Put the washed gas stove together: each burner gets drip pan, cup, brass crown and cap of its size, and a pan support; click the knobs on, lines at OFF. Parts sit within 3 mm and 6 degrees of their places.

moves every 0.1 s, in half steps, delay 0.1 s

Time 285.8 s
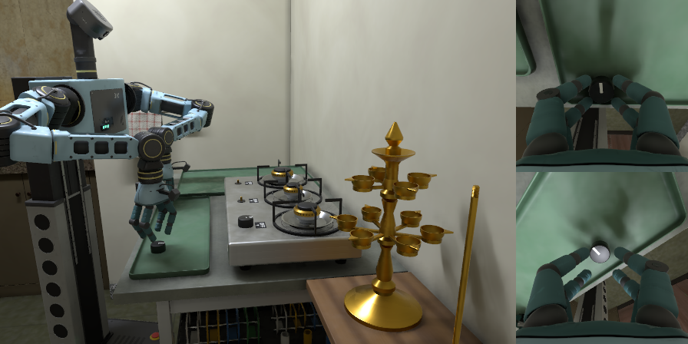C514 R433595477500600500445500416032t518476631i519524631m481524631r481476631e366529441 L418603563500600500512500401028t519522631i519478631m481478631r481522631e442536635

R502544507
R501542504
R499534502
R497522501
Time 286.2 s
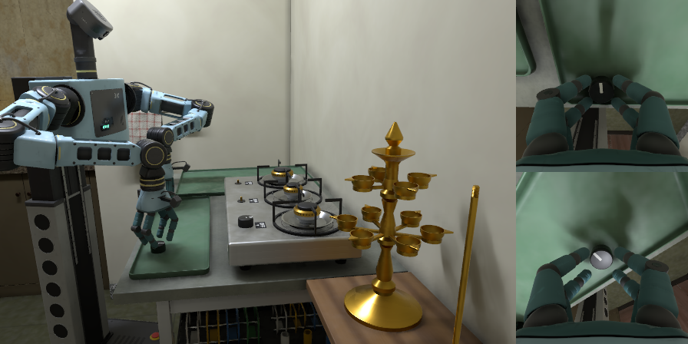C514 R433600477500600500444500417032t518476631i519524631m481524631r481476631e367531441 L418603563500600500512500401028t519522631i519478631m481478631r481522631e442536635

R497512503
hold
hold
hold
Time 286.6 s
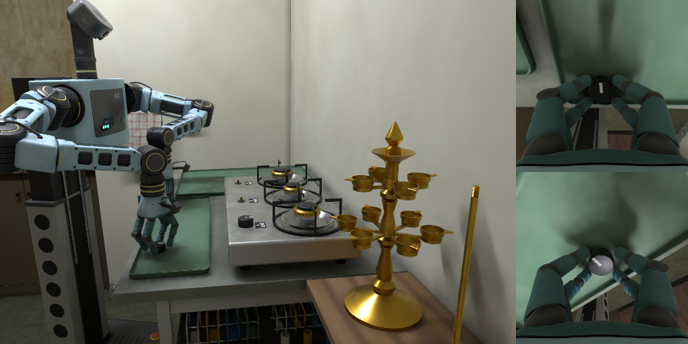C514 R433604477500600500444500417032t518476631i519524631m481524631r481476631e368532441 L418603563500600500512500401028t519522631i519478631m481478631r481522631e442536635

R499498502
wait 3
R499498502500502500500t500504500i500495500m500496500r500504500 L499500502500502500500t500494500i500505500m500505500r500496500
R497498501500504500500 L499500502500504500500
Rt500504500i500495500m500496500 Lt500494500m500505500r500496500
Rt500504500i500495500m500496500r500504500 Lt500494500i500505500m500505500r500496500
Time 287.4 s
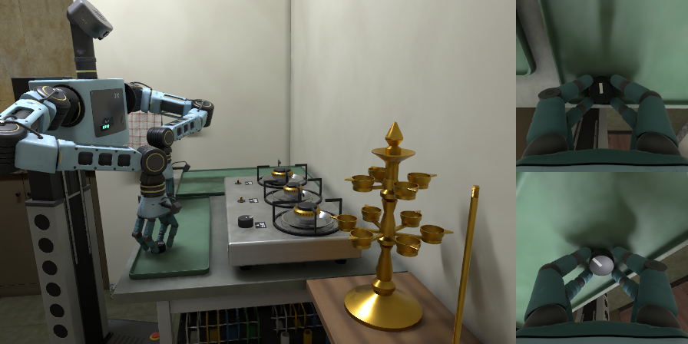C514 R433604478500600500444500417026t518479631i519521631m481521631r481478631e368532441 L418603563500600500511500401021t519518631i519481631m481481631r481520631e442536635

Rt500504500i500495500m500496500 Lt500500499i500499500m500500499r500496501
R499498502t500504500i500495500m500496500r500504500 L499498504r500496500
R501490504t500499500i500500499m500501500r500504500 L499490502t500493497i500509497m500510497r500493497
R506482506t500505499i500491497m500493498r500507498 L506480502t500483494i500523491m500524491r500480491
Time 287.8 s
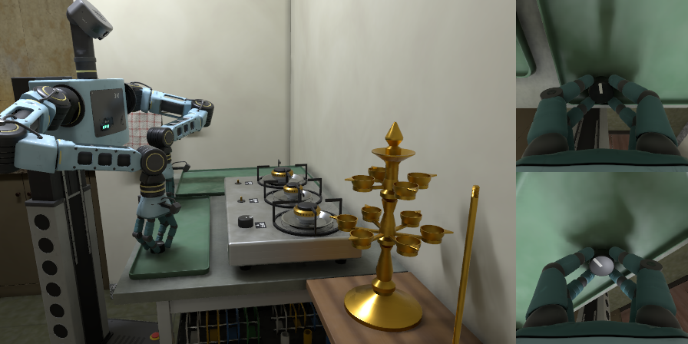C514 R433603477500600500443500418019t518482631i519517632m481518631r481481631e368532441 L418603563500600500510500400020t519517631i519481631m481481631r481517631e442536635

R523468520t500514494i500477489m500478490r500520491 L525468500500502500500t500480492i500528487m500529487r500475487
R544458533t500521490i500468482m500468483r500530483 L552458501m500526487
R573446554t500516493i500475488m500476489r500525488 L587446499m500524488
R596438572m500477489r500523489 L614438500500504500500
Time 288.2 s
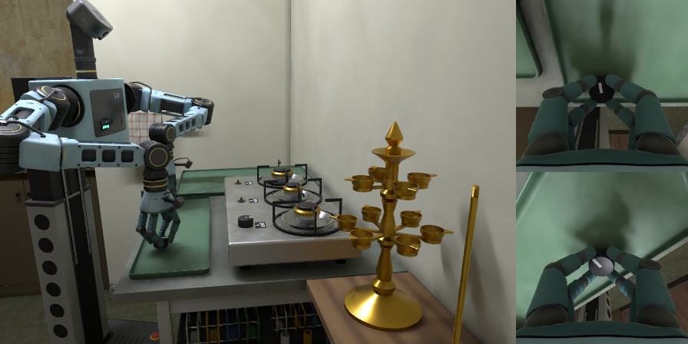C514 R436600479500600500443500418012t519485630i519513630m481515630r481484630e370532442 L422599563500600500509500400010t520512630i519485630m481486630r481513630e442534636

R613432584 L633432500500506500500t498485493
R620430588 L642432499498508499500
R622430591 L644430499498508499500t498484492i500526486m500526486r500477488
R622430591501502498500t499515493i500474486m500474486r500527486 L644430497498508499500
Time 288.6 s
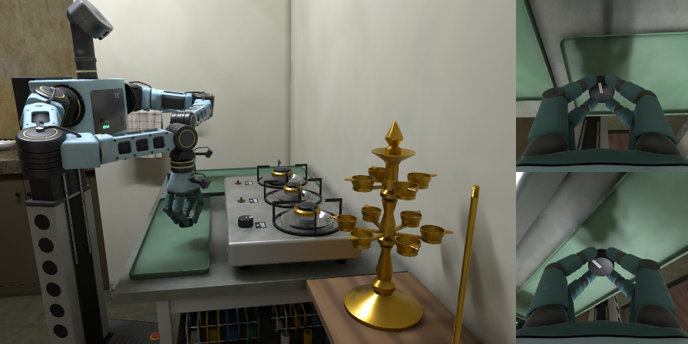C514 R452590491499600500443500418010t520487629i519513630m481515630r481484630e388537449 L441590563500600501507501400010t520511630i519485630m481486630r481513629e443527639

R621432593t499517491i500471483m500471483r500530483 L644432497t498481491i500529484m500529484r500474486
R620436590t499519490i500468480m500468480r500533480 L644438497501506498500t498479489i500532481m500532481r500471483
R610448583 L631450499501506498500t498478488i500533479m500533479r500470481
R594464571m500469481 L612466499
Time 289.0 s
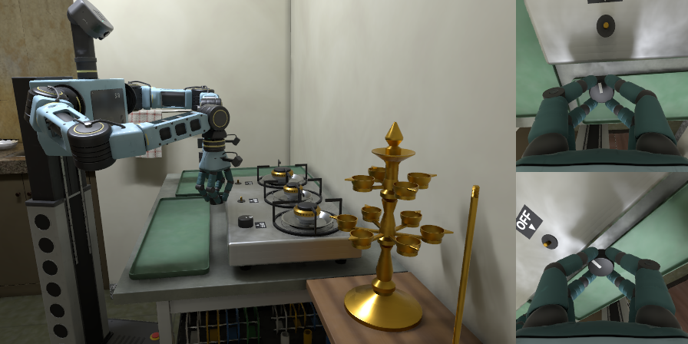C514 R471580505499600500442500418008t520488628i519512629m481514630r481484630e408535464 L464579562499600500503500400009t520511630i519486630m481486630r481513629e444522636

R569486552 L582486500
R547504537 L555504499
R525514519 L532514500
R512516508 L513516498
